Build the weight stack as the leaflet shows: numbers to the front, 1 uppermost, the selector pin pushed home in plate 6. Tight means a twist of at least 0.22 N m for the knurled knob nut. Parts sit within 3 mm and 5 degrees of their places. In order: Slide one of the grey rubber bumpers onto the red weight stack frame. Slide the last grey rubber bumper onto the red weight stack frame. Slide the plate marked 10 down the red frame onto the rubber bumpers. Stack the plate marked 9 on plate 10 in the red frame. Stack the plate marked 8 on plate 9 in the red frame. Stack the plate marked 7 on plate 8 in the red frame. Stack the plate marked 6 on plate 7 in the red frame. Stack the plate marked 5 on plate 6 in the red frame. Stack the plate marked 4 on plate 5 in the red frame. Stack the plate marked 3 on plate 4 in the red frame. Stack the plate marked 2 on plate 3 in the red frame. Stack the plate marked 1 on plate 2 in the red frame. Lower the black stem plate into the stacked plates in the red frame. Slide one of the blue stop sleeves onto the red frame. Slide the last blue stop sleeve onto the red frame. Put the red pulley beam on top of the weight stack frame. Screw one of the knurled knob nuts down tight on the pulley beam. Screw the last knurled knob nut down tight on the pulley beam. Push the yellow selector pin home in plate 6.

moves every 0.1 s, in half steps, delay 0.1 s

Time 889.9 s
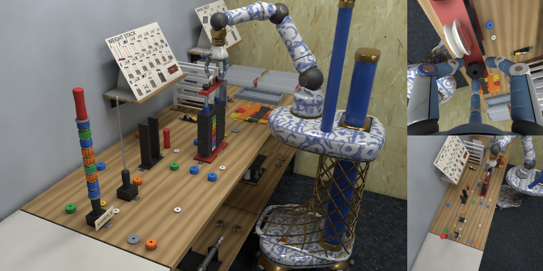C527 R517650674500600500477500597044t500470646i526514646m474516647e587586716

hold
Ri500501500
hold
Rt500504500i497499500m503498500
R500492500t500504499i496498499m504497499
R500482500t500511496i486492495m514492495
R500466502t500501500i499500500m501499500e500498496
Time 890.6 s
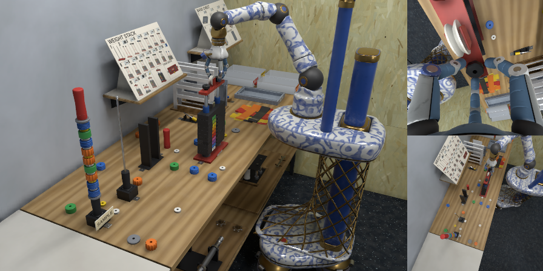C527 R517650674500600500477500597039t500473647i524514646m476514647e587586716

R499456506t500506498i494497498m507496497e500498496
R492456521t500496502i505503503m496502502
R482464538
R471488563500498498500i504502502
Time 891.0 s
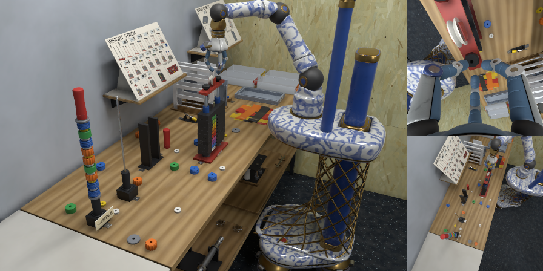C527 R516640677500600500477500597030t500477646i520511646m481511645e588586715

R463518582502496498500
R458546590502494500500e479536540
R458566590502490502500
R462584584500484502500
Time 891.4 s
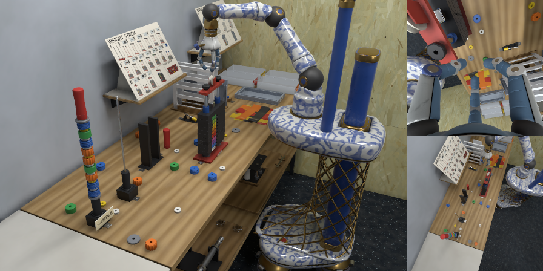C527 R508646694500600500473500596035t500474647i522513647m478512647e584591720

R471596577502476500500e485548547
R476604568502466502500e486554549
R481608562502460502500e490556549
R483610561502458502500e491558545
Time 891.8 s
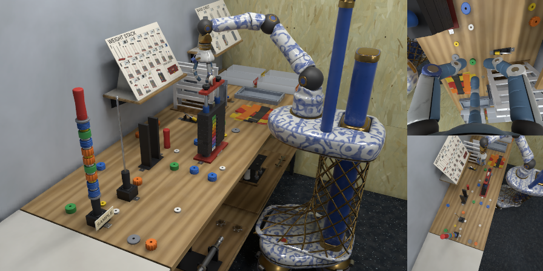C527 R502667710500600500454500589035t500474647i522513647m478513647e581601730

R484610557502458502500e489560541
R486604553502460502500e490560537
R487592547502464502500e493554529
R490572537502472502500e494544521
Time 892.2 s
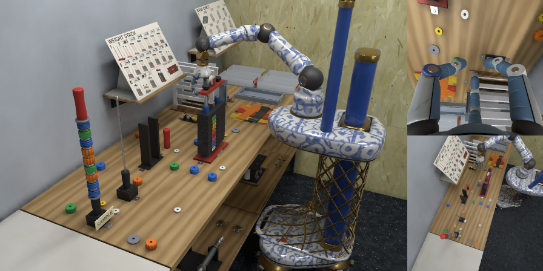C527 R499690722499600501430499571035t500474647i522513647m478513647e578614739

R493548525502480502500
R498524514
hold
R500500500500500500500
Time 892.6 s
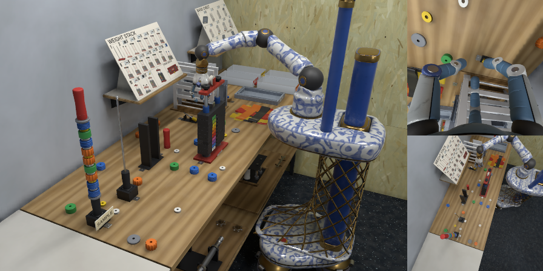C527 R497699727498600501422498562035t500474647i522513647m478513647e577621742

hold
hold
hold
R503502494500498498500
R506510487501494494500e491494489
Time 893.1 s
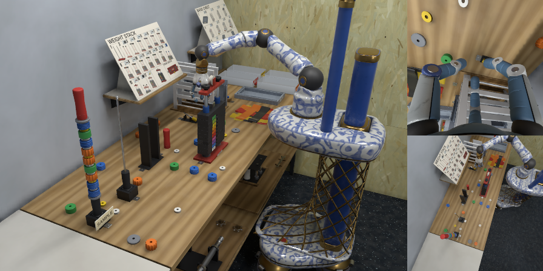C527 R497699726498600501422498562035t500474647i522513647m478513647e577621742

R511522477499490490500e482486478
R513532469498488486500e476480467
R520536466498486484500e469474456
R522536466498484482500e466470446
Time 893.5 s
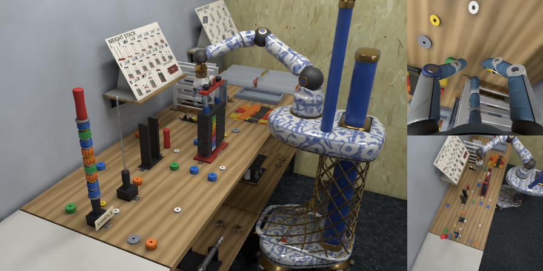C527 R500704721506600500417505556035t500474647i522513647m478513647e574619738

R523530470498486482500e467464436
R521522478498490486500e470460430
R517514490497496490500e474458427
R512506501498502496500e480460429
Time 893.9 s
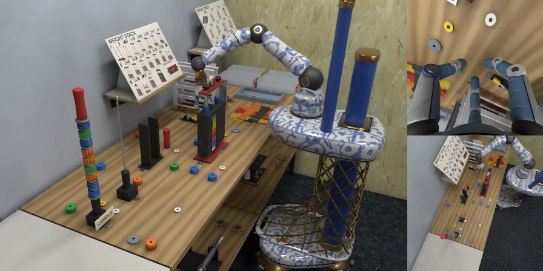C527 R505710716518598500414516548035t500474647i522513647m478513647e567611725

R501498510500508502500e487464432
R492486519499512508500e493466437
R483474526500514514500e499466441
R477464530502514518500e504468448
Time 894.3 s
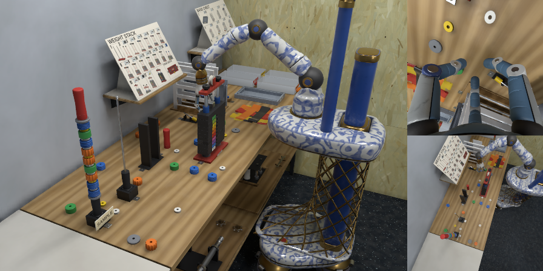C527 R505709719515599498417514553035t500474647i522513647m478513647e564604711

R475460529504512519500e505472454
R475460527504510519500e506478462
R479464524504508517500e507482471
R486474517503506510500e506488481
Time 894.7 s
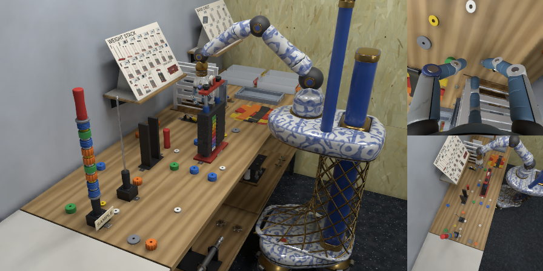C527 R499701725501600500420501561035t500474647i522513647m478513647e565598701

R493486509501502506500e501494490
Re500498496
hold
hold
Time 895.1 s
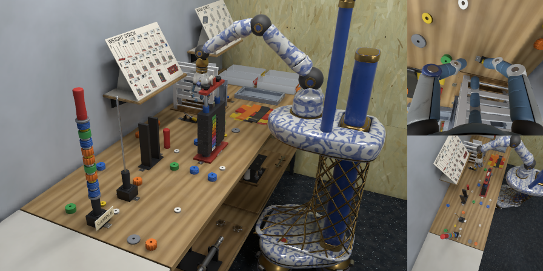C527 R497699727497600501422497562035t500474647i522513647m478513647e565596699

R495510509500496500500
R491524523500492500500
R485540541502488500500
R482552554502484500500
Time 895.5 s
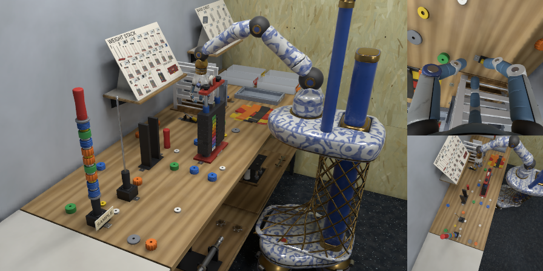C527 R496702730497600501419497559035t500474647i522513647m478513647e564598700

R479564560502480500500
R477572558502480500500
R483570546502484502500
R486560533500490502500
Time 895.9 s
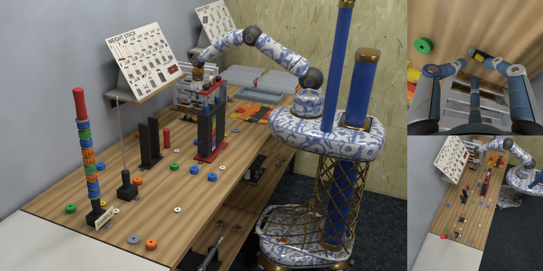C527 R492716742498600501412498547035t500474647i522513647m478513647e558610709

R494544517500494502500
R497532506
R500516500
hold
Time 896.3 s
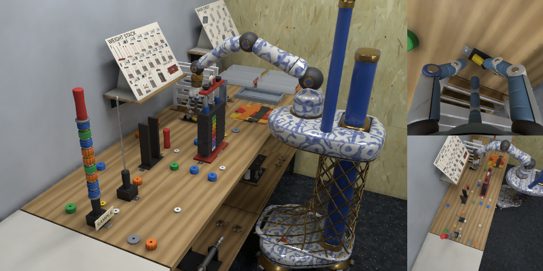C527 R491725745497600501410497544035t500474647i522513647m478513647e555619713

hold
hold
R500506500
R502516500500498500500
R502526498500496500500
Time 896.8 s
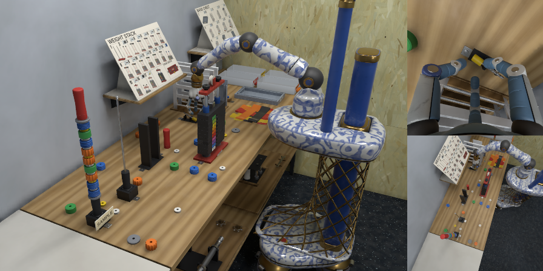C527 R491725745497600501410496544035t500474647i522513647m478513647e555619713

R502532498500496500500
R500534498
R502532498500498500500
R502526498
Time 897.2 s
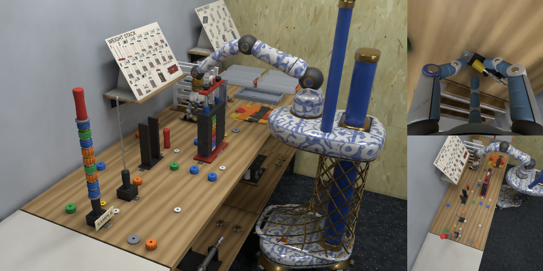C527 R491732745497600501409497542035t500474647i522513647m478513647e553623714

R500516500
R500508500
hold
hold
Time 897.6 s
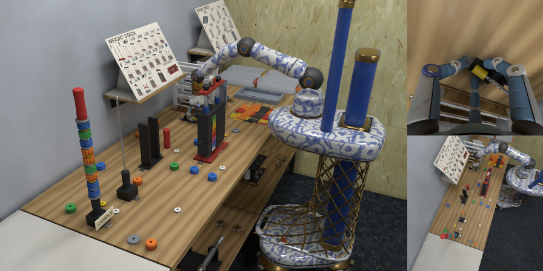C527 R491736744497600501409497541035t500474647i522513647m478513647e553625714

hold
R500500500t500506500i495497500m505497500
Rt500512500i490494500m510494500
Rt500512500i489494500m511494500
Rt500504499i495497498m505497498
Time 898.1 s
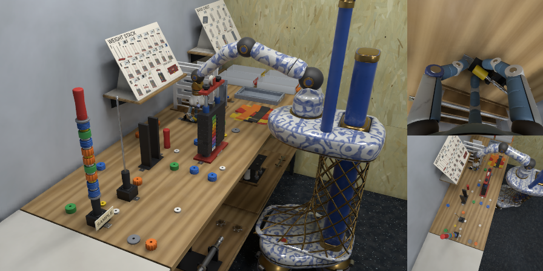C527 R491736744497600501409497541025t500480647i518510647m482510647e553625714

Rt500504497i492496495m508496495
Rt500506496i488495493m511495493
hold
Rt500504498
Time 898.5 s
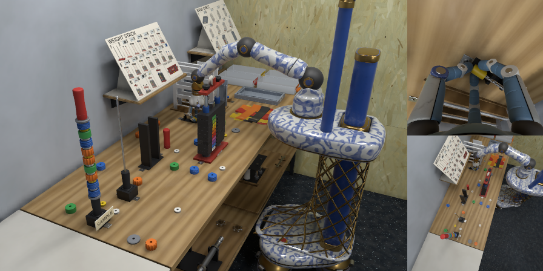C527 R491736744497600501409497541014t500487645i515506646m485506646e553625714

hold
hold
R500494500
R500486500
R502472498
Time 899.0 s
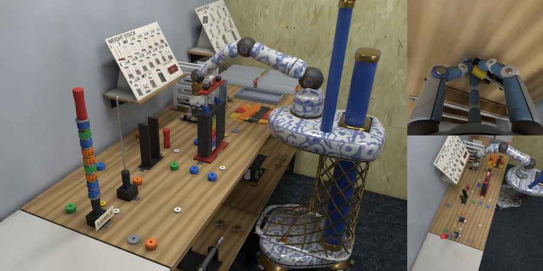C527 R491735744497600501409497541013t500488644i515506646m485506646e553625714

R509460493t500503499
R524450481
R544450467500500498500
R566458447m511497495
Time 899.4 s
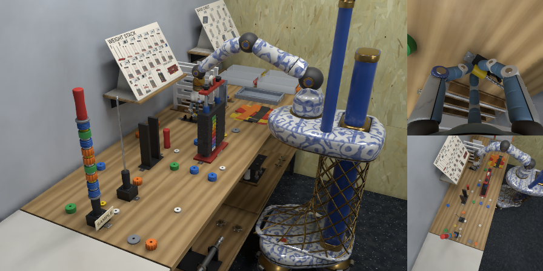C527 R493728743497600501409496541013t500488645i515506646m485506646e555617712

R586468433498500496500
R597474424
R601476421496502496500
R604476419
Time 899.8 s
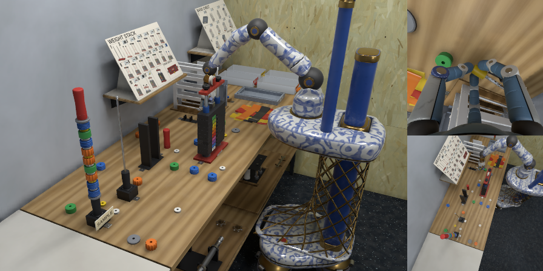C527 R510720730498600501409497541013t500488645i515506646m486506646e564600705

R604478419499500494500
R600480417499500494500m511498495
R596482414497500494500
R591486408497502494500
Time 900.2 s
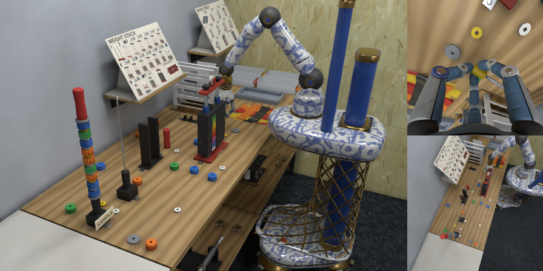C527 R531715712500600501409500542013t500488645i515506646m486506646e576586695

R583492403497502494500
R576496394497500494500
R565498391497500494500
R541500388496502496500
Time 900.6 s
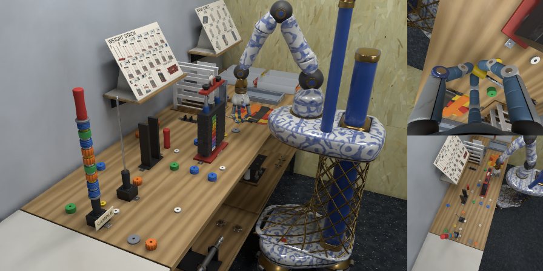C527 R549713692503600499409503542013t500488645i515506646m486506646e586578686

R515502383496502496500i488497494
R487502380
R467504378
R456504388i488498495
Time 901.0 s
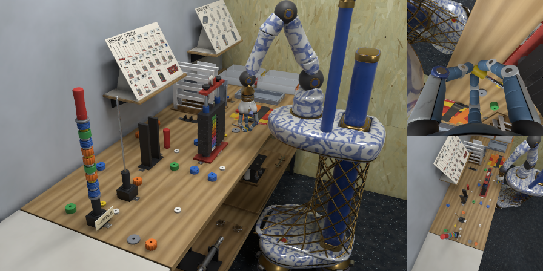C527 R553713668505600498410506543013t500488645i515506646m486506646e587578675

R452504406
R455502437496500500500
R460502465
R467500490
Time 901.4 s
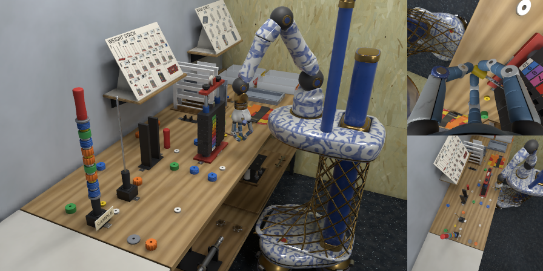C527 R545714649506600498410506543013t500488645i515506646m486506646e581582665

R476500501
R487498505
hold
hold
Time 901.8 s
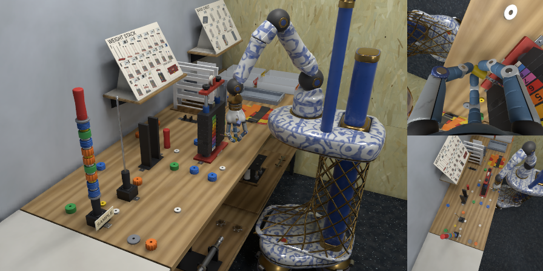C527 R539714647506600497410507543013t500488645i515506646m486506646e578584665

hold
R498500504
R495500506
R491500507500500498500
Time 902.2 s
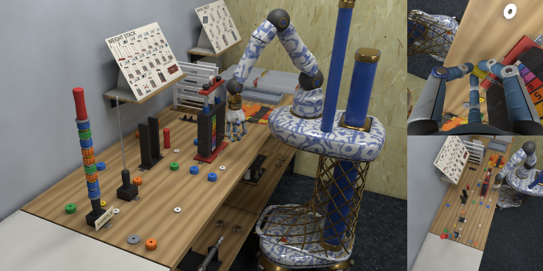C527 R539714648506600497410507543013t500488645i515506646m486506646e579584665

R489498509
R485498510
R487498511
R487500509
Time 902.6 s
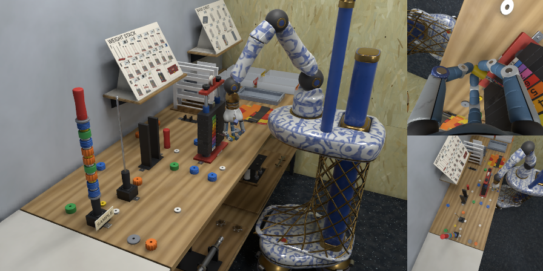C527 R536714650507600497410508543013t500488645i515506646m486506646e577585666

R489498505
R492498503
R496498504
hold
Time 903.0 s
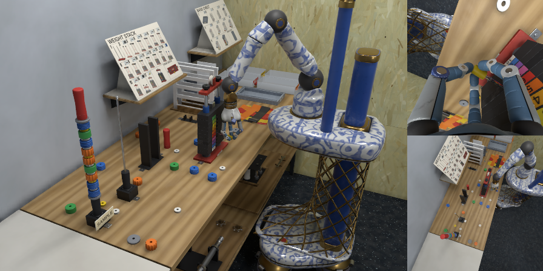C527 R534714651507600497410508543013t500488645i515506646m486506646e576585667

hold
R500500500
Rm512498495
Ri487498494
R498498502502500502500
R494494503503500506500t500502499
R492492503505500513500i488498495
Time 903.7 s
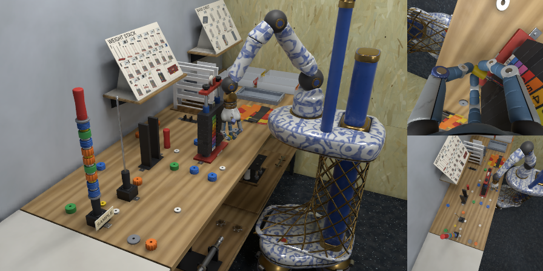C527 R534714651507600497410508543013t500488645i514506646m486507646e576585667

R489494505508500519500
R485496508513500526500i487498494
R483496508517500532500
R483500506518500538500
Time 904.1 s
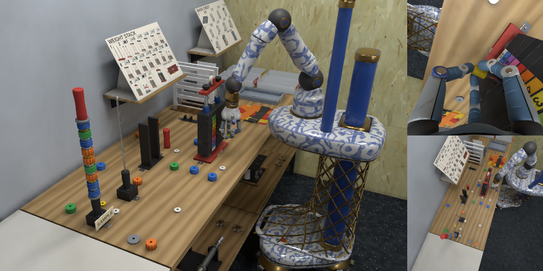C527 R531713652494600503410493543013t500489644i514507646m486507646e580583663

R485504506520500540500
R485506506518500538500
R483506506516502534500t500501499i488499495
R477506509513502528500
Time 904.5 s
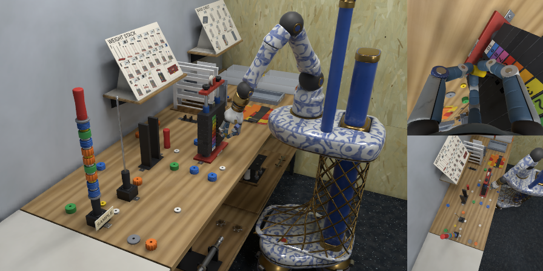C527 R527713654468593516416464540013t500487645i514505645m485505645e590584645

R473506511510500521500i489501496
R479504510507500513500
R485504508t500503499i489498496
R489504507502500502500
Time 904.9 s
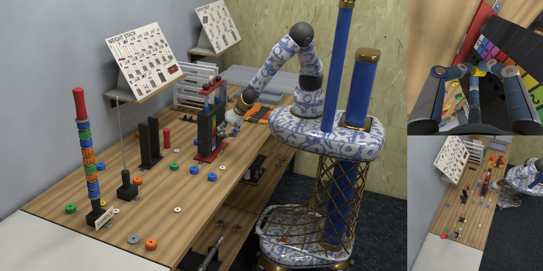C527 R523713656454586522422449538013t500488644i514507645m486506645e596591631

R491504505
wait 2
Rt500505498i486497494m515497493
Rt500512494i478492487m523493487
Rt500517491i473489482m528489482
Rm529490481
